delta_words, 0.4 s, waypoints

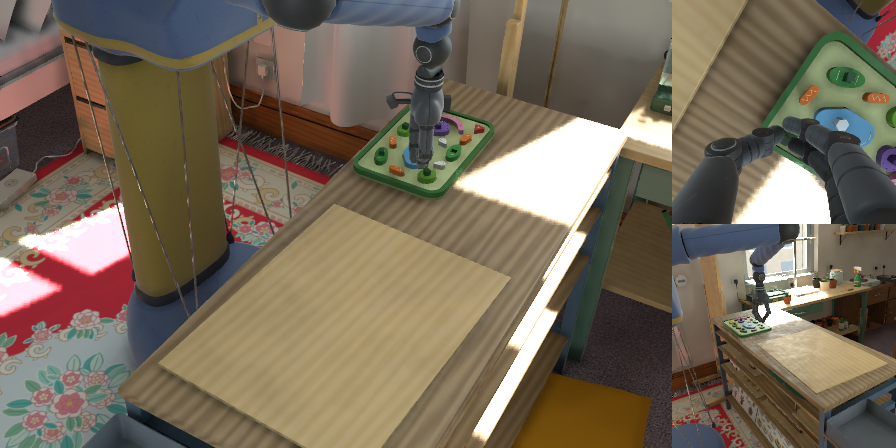R 199 1099 1593, -1 100 0, 0 0 100, 0, tips 0 -11 176, 15 7 176, -15 16 178. Base. Camera 1185, 1 63 78, 100 -1 0

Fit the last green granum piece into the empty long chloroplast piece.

R right 54 up 1 away 73 ccw 5 close 1t500505498i500500500m500492497 B500500500
